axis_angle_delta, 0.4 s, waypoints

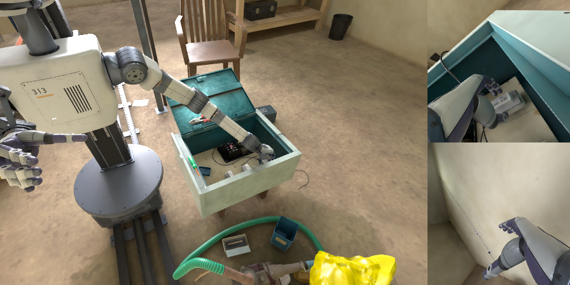R 498 53 923, 46 89 1, 80 -43 41, 96, tips 15 -12 123, 21 106 124, 4 106 125, -13 107 122, -28 104 102. L 247 756 247, 6 2 -100, 2 -100 -2, 45, tips 15 -17 124, 23 -76 125, 7 -78 125, -10 -41 62, -22 -40 56. Base. Camera 848 204 1200, -65 26 -71, 40 92 -2

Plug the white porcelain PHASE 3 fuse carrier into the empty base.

right position: 0.0 0.0 0.0
left position: 0.0 0.0 2.1; gripper: 4.6; thumb: 0.0 0.1 0.0; index: 0.0 -0.1 0.0; middle: 0.0 0.0 0.0; ring: 0.0 0.0 0.3; little: 0.0 0.0 0.3
base: -0.1 0.0 0.0
